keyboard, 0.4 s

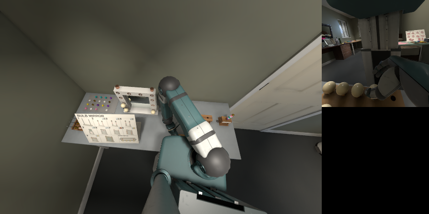R 178 858 126, 71 65 -27, -24 -14 -96, 46, tips 15 16 124, 21 77 125, 4 77 126. Base. Head 12 62. Camera 949, 0 88 47, 100 0 0

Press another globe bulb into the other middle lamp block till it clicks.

> f32 x1
